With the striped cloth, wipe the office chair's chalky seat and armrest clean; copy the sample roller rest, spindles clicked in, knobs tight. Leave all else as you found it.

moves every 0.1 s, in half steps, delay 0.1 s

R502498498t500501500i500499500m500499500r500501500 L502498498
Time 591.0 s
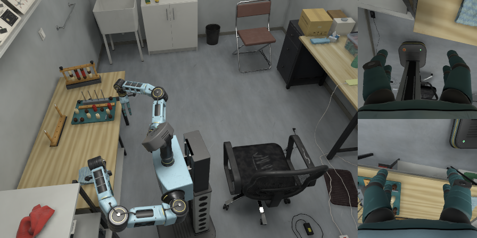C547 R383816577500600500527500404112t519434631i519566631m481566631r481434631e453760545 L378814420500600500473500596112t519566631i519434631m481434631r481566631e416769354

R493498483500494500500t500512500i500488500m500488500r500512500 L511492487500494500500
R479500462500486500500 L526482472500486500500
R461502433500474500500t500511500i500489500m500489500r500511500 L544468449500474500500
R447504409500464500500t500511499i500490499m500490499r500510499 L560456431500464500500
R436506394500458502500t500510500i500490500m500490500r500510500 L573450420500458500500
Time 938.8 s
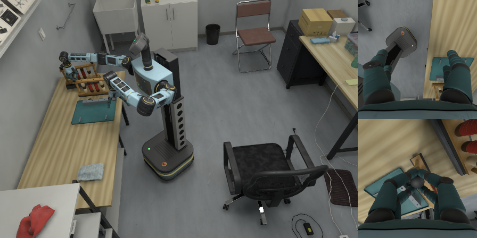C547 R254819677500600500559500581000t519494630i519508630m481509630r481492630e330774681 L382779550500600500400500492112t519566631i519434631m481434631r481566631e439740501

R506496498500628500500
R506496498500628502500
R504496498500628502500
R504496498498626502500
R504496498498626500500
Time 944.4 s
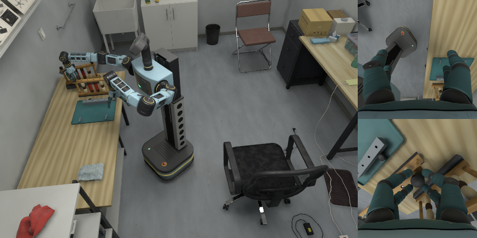C547 R254818677500600500409500541017t518483631i519516631m481517631r481483631e331773681 L382779550500600500400500492112t519566631i519434631m481434631r481566631e439740501

R504498500500456500500
hold
hold
hold
R504498498500504500500t500505500i500495500m500495500r500505500
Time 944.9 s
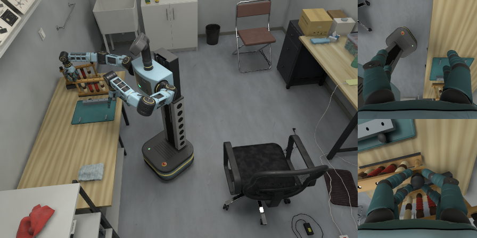C547 R254818677500600500401500514017t518483631i519516631m481517631r481483631e331773681 L382779550500600500400500492112t519566631i519434631m481434631r481566631e439740501

R504498498500506500500
R504498500500510500500t500505500i500495500m500495500
R504498500500518500500t500505500i500495500r500505500
R504498500500534500500t500505500i500495500m500500499r500505500
R504498500500554502500t500505500i500495500r500501500
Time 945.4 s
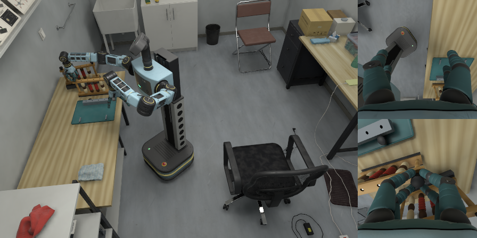C547 R254818677500600500403500525004t518490631i519511631m481513631r481489631e330773681 L382779550500600500400500492112t519566631i519434631m481434631r481566631e439740501

R504498500500584502500t500501500i500494500r500499500
R504498500500610500500t500503499i500496498m500496499r500504499
R504498500500626500500t500507497i500490495m500490497r500510496
R504498500500630500500t500511495i500485492m500484494r500516493
R506498500500632502500t500510495i500484492m500483493r500517492
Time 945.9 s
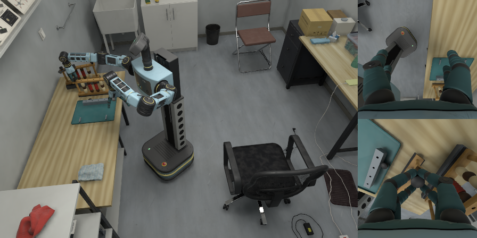C547 R254819676500600500450500587000t519493631i519507631m481512631r481491631e330773681 L382779550500600500400500492112t519566631i519434631m481434631r481566631e439740501

R506496500500632502500t500510495
R506496500500634502500
R506496500500632500500
R506496500500632500500
R506496498500632500500
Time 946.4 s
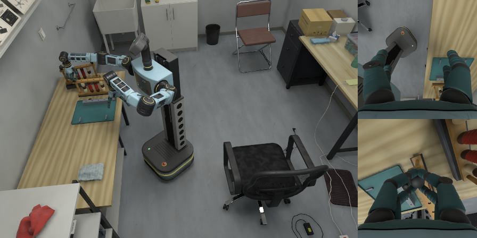C547 R254819677500600500547500588000t519495630i519507631m481510630r481491631e330774681 L382779550500600500400500492112t519566631i519434631m481434631r481566631e439740501

R506496498500632502500
R506496498500634502500e500510496
R506496498500634500500
R506496498500632500500
R506496498500632500500
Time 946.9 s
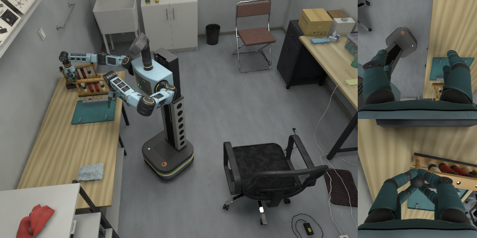C547 R254819677500600500600500497000t519495630i519507631m481510630r481491631e330775680 L382779550500600500400500492112t519566631i519434631m481434631r481566631e439740501

R506496498500632500500
R506496498500632500500
R506496498500630502500
R504496498500614502500
R504496498498598500500
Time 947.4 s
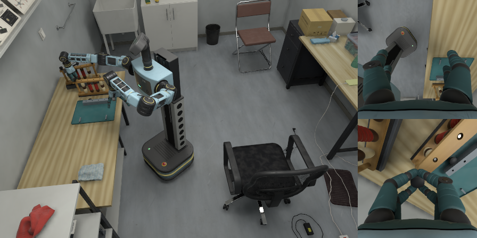C547 R254819677499600501561501421000t519495630i519507631m481510630r481491631e330776680 L382779550500600500400500492112t519566631i519434631m481434631r481566631e439740501

R504496498498586500500
R504496498500582500500
R504496498500580500500
R504494498500580500500
R504494498500580500500
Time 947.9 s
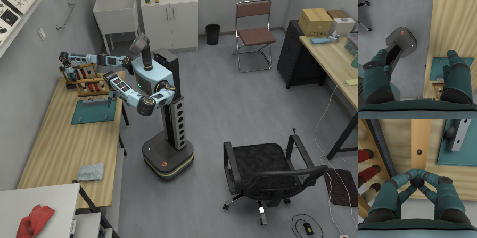C547 R254819677500600500502500400000t519495630i519506630m481510630r481492630e330776679 L382779550500600500400500492112t519566631i519434631m481434631r481566631e439740501

R504494498500580500500
R506494498500580502500
R506494498500578502500
R506494498500562502500
R506494498500546500500
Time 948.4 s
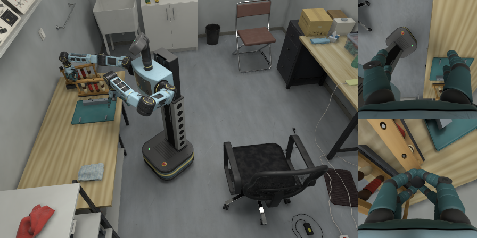C547 R254819677500600500447500415000t519494630i519505630m481510630r481494630e330777680 L382779550500600500400500492112t519566631i519434631m481434631r481566631e439740501

R506496498500500500500
hold
hold
hold
hold
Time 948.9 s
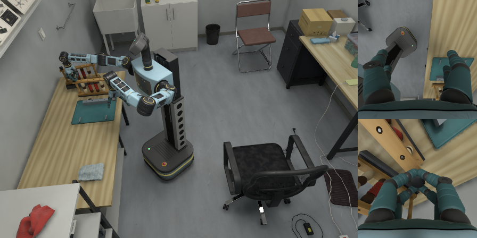C547 R254819677500600500448500415000t519494630i519506630m481509630r481494630e330777680 L382779550500600500400500492112t519566631i519434631m481434631r481566631e439740501

hold
R504496500500498502500t499506497i500490494m500490495r500510495
R504496500500492502500t499494500i500503499m500501499r500497499
R504496500500476500500t499483501i500517501m500513501r500484501
R504496500500458500500t499481501i500520501m500517501r500480501
R504496500500438500500t500483501i500522501m500518501r500479501
R504498500502424500500t500492500i500513500m500510500r500489500
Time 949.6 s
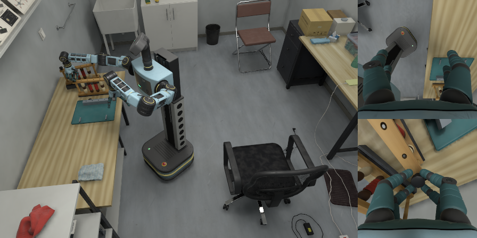C547 R254818677500600500463500407026t518478631i519520631m481521631r481479631e330776680 L382779550500600500400500492112t519566631i519434631m481434631r481566631e439740501

R504498500502416500500t500498500i500504500m500503500r500497500
R502498500500418500500
R496498500500442500500
R488498497500470500500i500499500
R480496494
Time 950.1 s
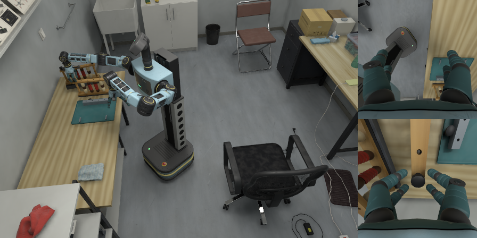C547 R253819677500600500517500401037t518474631i519527631m481527631r481473631e329776678 L382779550500600500400500492112t519566631i519434631m481434631r481566631e439740501

R481496492
R489496493
R496496496
hold
hold
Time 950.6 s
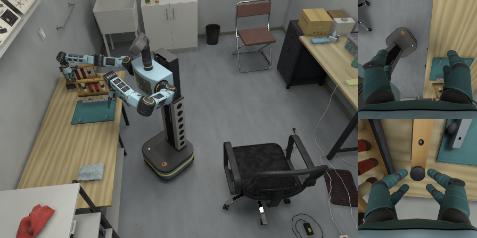C547 R250818676500600500519500402037t518474631i519527631m481527631r481473631e326773671 L382779550500600500400500492112t519566631i519434631m481434631r481566631e439740501

hold
R502498498t500505500i500495500m500495500r500505500
hold
R502498498t500505500i500495500m500495500r500505500
Rt500505500i500495500m500495500r500505500
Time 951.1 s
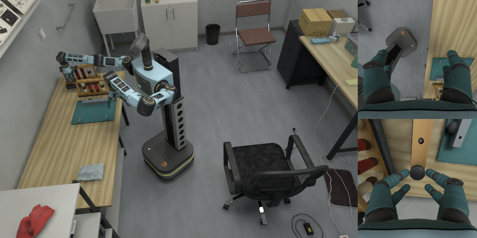C547 R249818676500600500519500402028t518478631i519523631m481522631r481478631e326773671 L382779550500600500400500492112t519566631i519434631m481434631r481566631e439740501

Rt500501500i500495500m500495500r500505500
Ri500501500m500495500r500505500
R504498500500502500500t500499500i500501500m500495500r500505500
R504500500500508500500m500495500r500505500
R504498502500516500500m500496500r500505500
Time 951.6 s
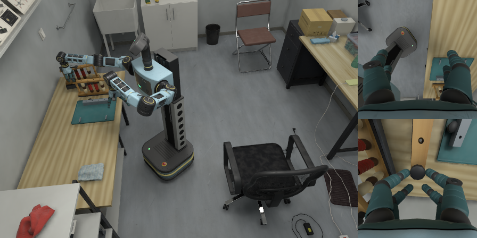C547 R249818676500600500517500402029t518478631i519523631m481516631r481485631e326773670 L382779550500600500400500492112t519566631i519434631m481434631r481566631e439740501

R504498502500522500500m500495500r500505500
R504498504500526500500m500495500r500505500
R506498504500528500500r500505500
R506498502500528500500m500495500r500505500
R506498504500528500500m500495500r500505500
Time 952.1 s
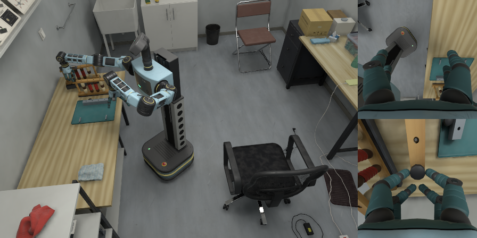C547 R249818677500600500498500400029t518478631i519523631m481509631r481492631e325772669 L382779550500600500400500492112t519566631i519434631m481434631r481566631e439740501

R506498504500528500500r500504500
R506498502500528502500t500506498i500491498m500494497r500506497
R506498502500528502500t500516494i500477491m500481489r500520488
R506498504500528500500t500524489i500465482m500469478r500531478
R506496504500528500500t500526488i500464480m500467476r500533475
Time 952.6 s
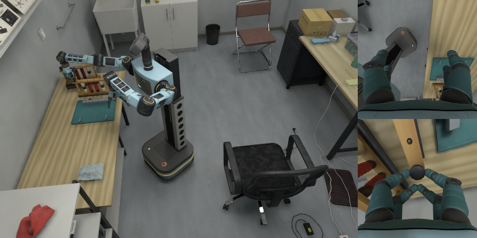C547 R249819678500600500475500403023t518481630i519520631m481505630r481495630e326772670 L382779550500600500400500492112t519566631i519434631m481434631r481566631e439740501

R506496502500530500500t500524489i500464480r500532476
R506496502500530500500
R506496502500530500500t501524489m500469477
R508496503500530500500
R510496503502530500500
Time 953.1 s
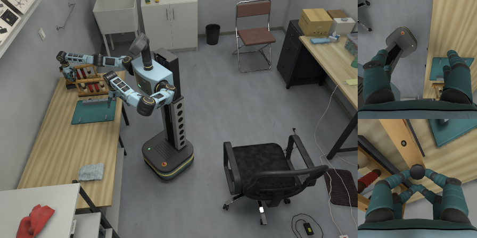C547 R249819679500600500457500410022t517481630i519520631m481505630r481496630e326772670 L382779550500600500400500492112t519566631i519434631m481434631r481566631e439740501

R510496503502530500500
R510496503500530500500
R510496503500530500500
R510496503500530500500
R510496501500532500500
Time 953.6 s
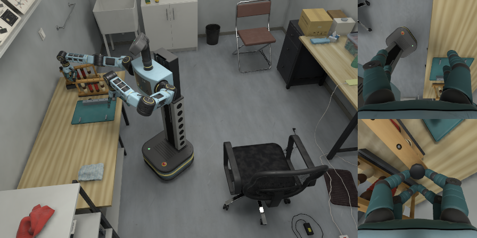C547 R250819680500600500439500421022t517481630i519520631m481505630r481496630e326773672 L382779550500600500400500492112t519566631i519434631m481434631r481566631e439740501

R510496501500532500500
R512496501500530500500
R512496501500528500500t502522490i499464480
R510496501500520500500i499464480
Ri499464479
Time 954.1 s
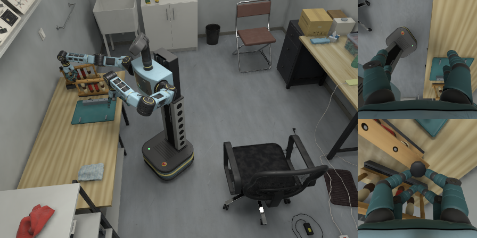C547 R250819680500600500424500435019t518484629i519519631m481505630r481496630e327773673 L382779550500600500400500492112t519566631i519434631m481434631r481566631e439740501

Rt501520491i499464479
R508496499i498464479
Ri498464480
R506496498i498464480
Ri498464479
Ri498464479
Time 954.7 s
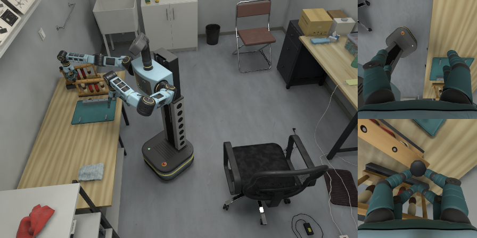C547 R250819680500600500423500437018t518484629i519519630m481505630r481496630e326773672 L382779550500600500400500492112t519566631i519434631m481434631r481566631e439740501

Ri498465480
Ri498465480
Ri498465480
Rr500531476
Rm500470477r500530476
Rt500519492i500466481m500472478r500528478
Rt500509496i500482493m500487491r500513491
Rt500499500i500501500m500504500r500496500
R506498498t500498500i500502500m500506501r500494501
Rt500496500i500504500m500508501r500492501
Rt501490501i500510500m500519501r500481501
Rt501488501i500511500m500518501r500481501
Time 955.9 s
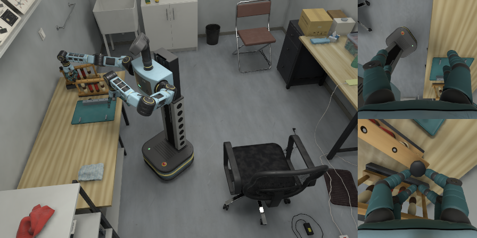C547 R250819680500600500422500437028t518479630i519522631m481512630r481489630e326773672 L382779550500600500400500492112t519566631i519434631m481434631r481566631e439740501

Rt501489501i500505500
Rt500498500i500499500r500493500
R513498491t500504500m500502500r500498500
R526496478i500497500
R528496476
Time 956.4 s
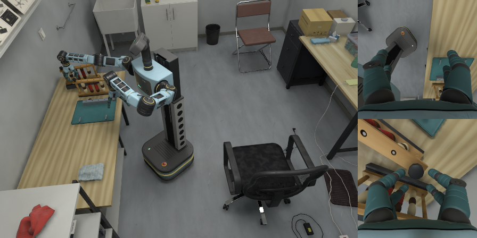C547 R251819679500600500423500437040t519471631i519528631m481528631r481472631e328775675 L382779550500600500400500492112t519566631i519434631m481434631r481566631e439740501

R523496484500496500500
R513498493498482500500
R506498498498464500500m500499500r500501500
R504498498500438500500
R504498498500412500500
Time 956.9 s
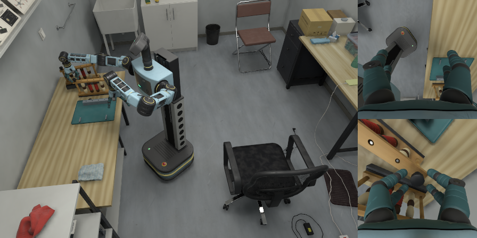C547 R254818676500600500432500426037t519473631i519527631m481527631r481473631e330776679 L382779550500600500400500492112t519566631i519434631m481434631r481566631e439740501

R504498500500394500500
R504498500500384500500
R498498500500406500500
R490498499500446500500
R482498499
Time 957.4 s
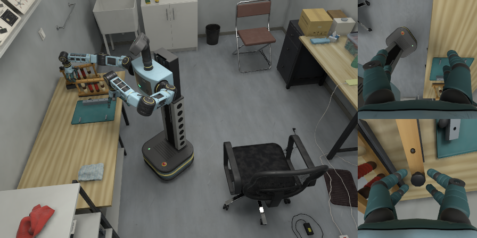C547 R253818677500600500500500400037t519473631i519527631m481527631r481473631e329775677 L382779550500600500400500492112t519566631i519434631m481434631r481566631e439740501

R480498498
R484498497
R494496498502500500500
hold
hold
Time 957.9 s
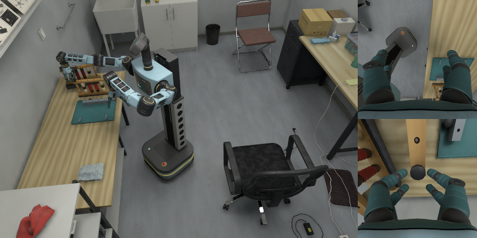C547 R249818676500600500505500400037t519473631i519527631m481527631r481473631e325772670 L382779550500600500400500492112t519566631i519434631m481434631r481566631e439740501

hold
Rm500499500r500501500
R504500496t500504500i500496500m500495500r500505500
R506500497500500502500
R506498497t500504500i500495500m500495500r500505500
Rt500504500i500496500m500495500r500505500
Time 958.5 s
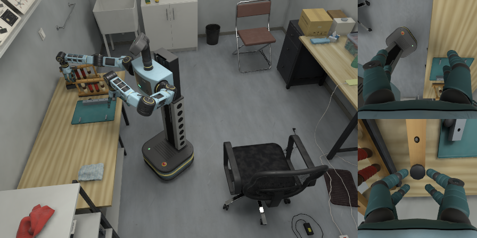C547 R249819676500600500505500400031t519477631i519524631m481523631r481477631e326773671 L382779550500600500400500492112t519566631i519434631m481434631r481566631e439740501

Rt500504500i500496500m500496500r500505500
Rt500499500i500501500m500496500r500505500
R506498500500504500500t500499500i500501500m500496500r500505500
R506498500500508500500m500496500r500505500
R506498502500516500500m500496500r500505500
